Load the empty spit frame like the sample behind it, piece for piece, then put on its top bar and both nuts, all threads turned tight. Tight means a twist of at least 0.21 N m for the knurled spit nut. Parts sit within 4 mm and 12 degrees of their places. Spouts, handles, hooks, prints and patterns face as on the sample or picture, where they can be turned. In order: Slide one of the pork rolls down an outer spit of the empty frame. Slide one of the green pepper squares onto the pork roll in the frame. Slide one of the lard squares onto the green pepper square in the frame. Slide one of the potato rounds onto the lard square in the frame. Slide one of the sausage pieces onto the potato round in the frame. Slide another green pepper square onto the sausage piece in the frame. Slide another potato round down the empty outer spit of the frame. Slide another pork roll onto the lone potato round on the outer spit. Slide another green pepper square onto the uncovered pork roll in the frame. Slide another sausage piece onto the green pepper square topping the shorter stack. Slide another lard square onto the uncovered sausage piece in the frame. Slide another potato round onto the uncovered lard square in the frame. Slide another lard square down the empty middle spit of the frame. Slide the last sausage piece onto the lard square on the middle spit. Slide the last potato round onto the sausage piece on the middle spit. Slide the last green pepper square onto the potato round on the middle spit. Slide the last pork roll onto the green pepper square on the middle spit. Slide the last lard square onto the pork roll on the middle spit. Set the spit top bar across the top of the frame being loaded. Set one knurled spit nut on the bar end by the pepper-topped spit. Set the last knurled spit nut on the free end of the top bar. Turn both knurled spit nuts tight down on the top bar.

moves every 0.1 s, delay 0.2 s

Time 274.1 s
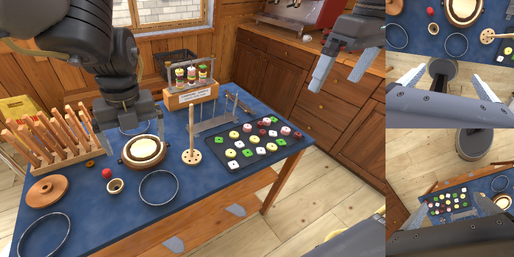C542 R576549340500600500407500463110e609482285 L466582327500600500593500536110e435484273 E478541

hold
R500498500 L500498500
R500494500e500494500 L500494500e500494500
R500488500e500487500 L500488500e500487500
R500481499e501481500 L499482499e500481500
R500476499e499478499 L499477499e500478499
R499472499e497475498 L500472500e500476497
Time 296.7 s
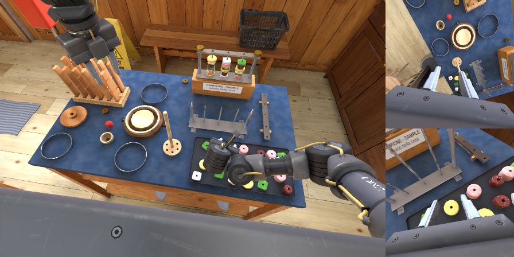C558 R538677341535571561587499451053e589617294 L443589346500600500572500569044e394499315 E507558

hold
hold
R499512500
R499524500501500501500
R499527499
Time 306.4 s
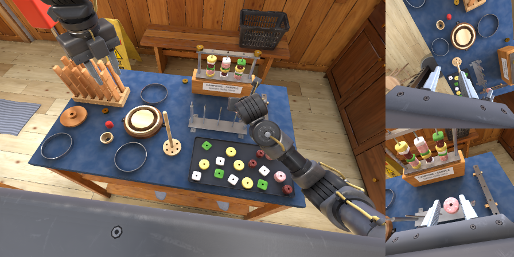C558 R549645371511571570599500484046e591629277 L443589346500600500572500569044e393499315 E507558

hold
hold
hold
hold
hold
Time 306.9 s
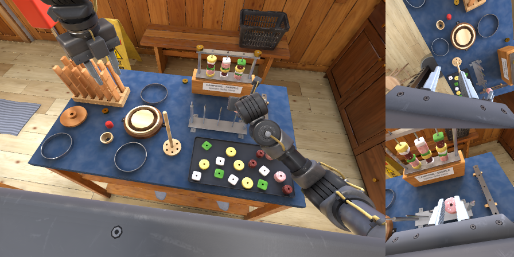C558 R549645371511571570599500484013e591629277 L443589346500600500572500569044e393499315 E507558

hold
R500505500
R500513500
R500524500
R501535499e498507490
R501543499e496509488
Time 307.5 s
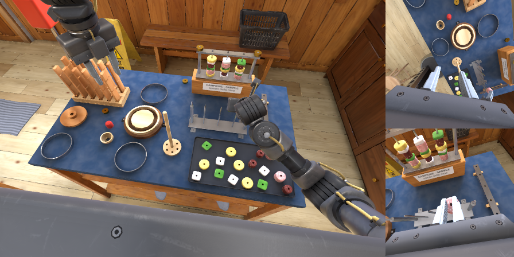C558 R548649372511570570599501484013e591630277 L443589346500600500572500569044e393499315 E507558

R500546499e494509488
R500546499e493507489
R500547498e492507490
R501545498e491507491
R501541498e491507493
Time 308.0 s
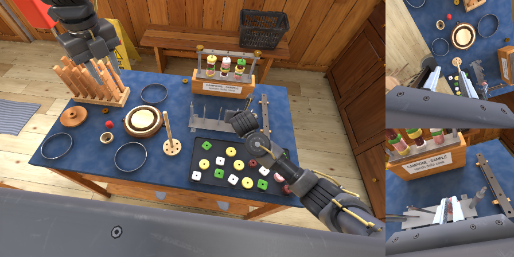C558 R549670372511570570599501484013e589633272 L443589346500600500572500569044e393499315 E507558

R500532498e492505495
R500523499
hold
R501509499
hold
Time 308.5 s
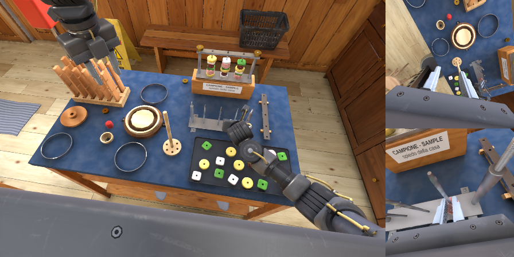C558 R549681372511570571599501484013e586635270 L443589346500600500572500569044e393499315 E507558

hold
hold
hold
R501499499
R501494498
R499490491
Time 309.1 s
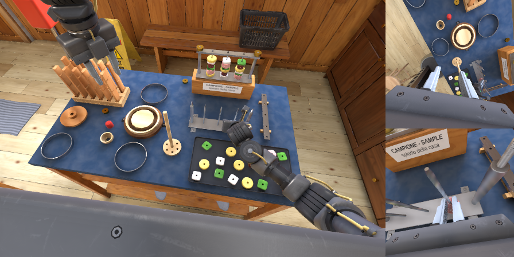C558 R548682372511570570599501484013e586635270 L443589346500600500572500569044e393499315 E507558

R498488482
R501485469500503500500
R507484460500509499533
R520491464500517500500e520484518
R532499473499524500500
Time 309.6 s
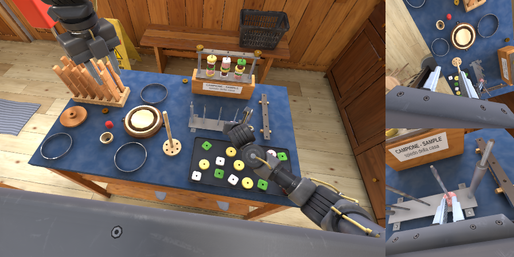C558 R549675362513571569598500481013e594633269 L443589346500600500572500569044e393499315 E507558

R538504479499527500500
R541504481500528499500e509457553
R543503482500529499500e511459543
R545501482500530499500e512470527
R542501480499529499500e512484510
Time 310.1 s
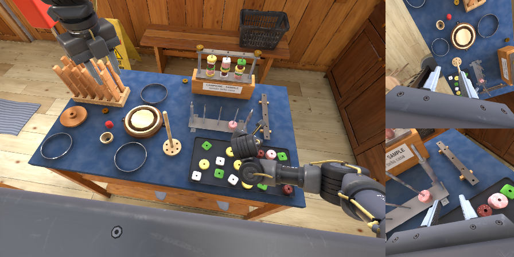C558 R565676348541571558582501442046e600616289 L443589346500600500572500569044e393499314 E507558

R541501480499529499500e513493498
R541502480500529500500e513500490
R540503480500528500500e514504486
R538502480500527500500e513506484
R535502482499526500500e513510479
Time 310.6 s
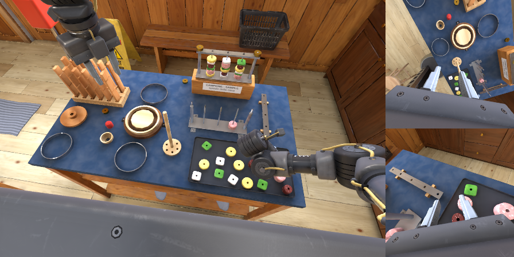C558 R587677338564571530542500409046e607613288 L443589346500600500572500569044e393499315 E507558

R527501486500520500500e511512477
R518500490500513499500e508511479
R509499496
R503501499500502500500
hold
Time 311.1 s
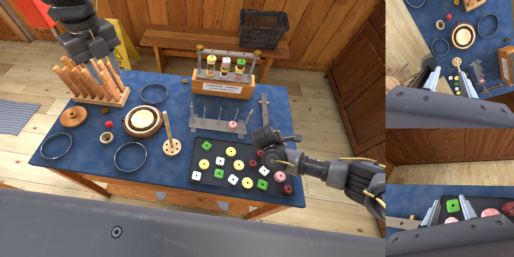C558 R600677330571571506508500400046e612617278 L443589346500600500572500569044e393499315 E507558

hold
hold
hold
R499512501500499500500
R498524501
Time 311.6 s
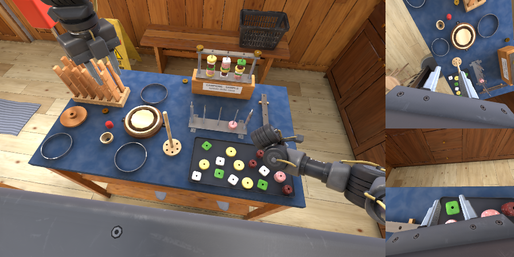C558 R601678330570571505507500400046e612618278 L443589346500600500572500569044e393499315 E507558

R498527500500499500500
R499521500500499500485
R500513500
hold
hold
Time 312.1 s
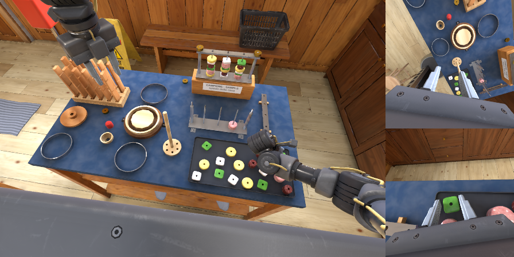C558 R600688330571571506509499400037e606624275 L443589346500600500572500569044e393499315 E507558

R500500500
R500491500500500500492
R498479501500498500500
R488468508500490501504
R477465514500481500500
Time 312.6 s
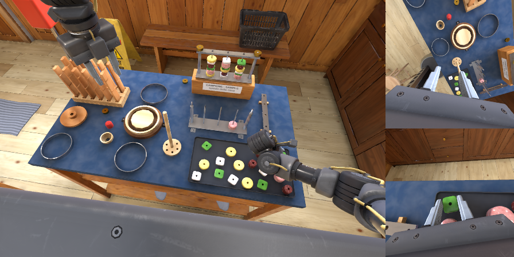C558 R600684330570571507510500401035e608621276 L443589346500600500572500569044e393499314 E507558

R468468519500474500500
R465473521500472500500e506482517
R463475523500471500500
R462475524500470500500
R463475522500470500500
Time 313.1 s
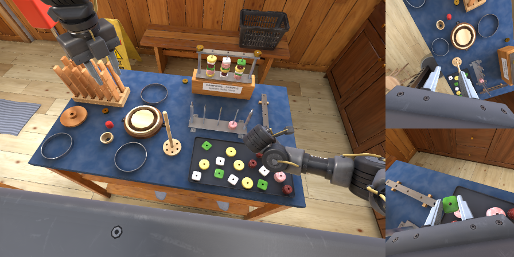C558 R584668341561571536552500414036e613612284 L443589346500600500572500569044e393499315 E507558

R463475522500470501500
R463475521500470501500
R461476522500470501500
R460475524501470501500
R460477527501471500500
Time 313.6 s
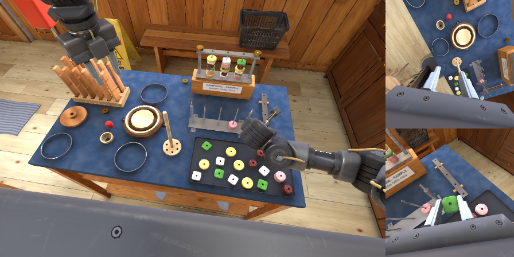C558 R564655352533571562588500453036e613612283 L443589346500600500572500569044e393499315 E507558

R467483533501479500500
R475492537501488500500
R484498532501495500500
R491500522
R497501510
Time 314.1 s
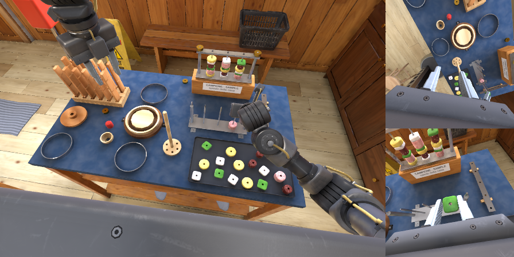C558 R549648369511571570599500484036e593629276 L443589346500600500572500569044e394499315 E507558

R500502502
hold
hold
R500500500
hold
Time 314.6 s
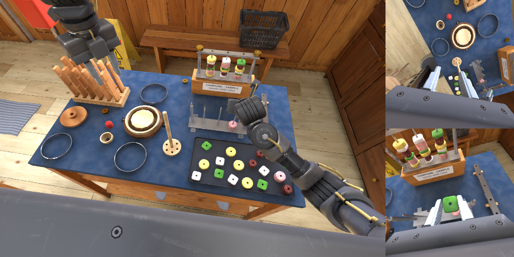C558 R548648371511571570599500484036e591630277 L443589346500600500572500569044e393499315 E507558

hold
R500504500
R500508499e495504495
R500511499e495505494
R500512499e498504495
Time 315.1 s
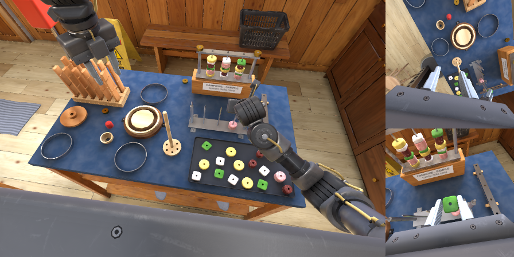C558 R548650371511571570599500484036e590630276 L443589346500600500572500569044e393499315 E507558

R501512500e500503496
R500514500e498504494
R500512500e497504495
Re498502497
hold
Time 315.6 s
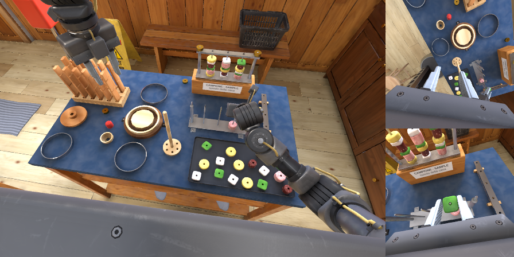C558 R549655371512570570599500484036e589632274 L443589346500600500572500569044e393499315 E507558

hold
hold
R500515500
R500528500
R500539500
R499543500
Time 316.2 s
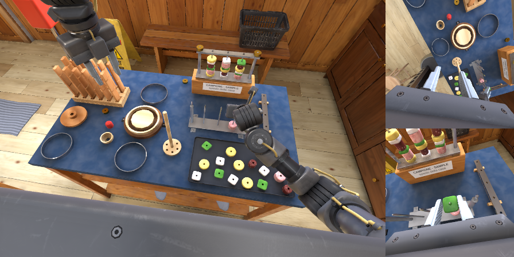C558 R549660371512570570599500484036e588633273 L443589346500600500572500569044e393499315 E507558

R499544500
R500540500
R500532500e490506492
R499522500
R499512500
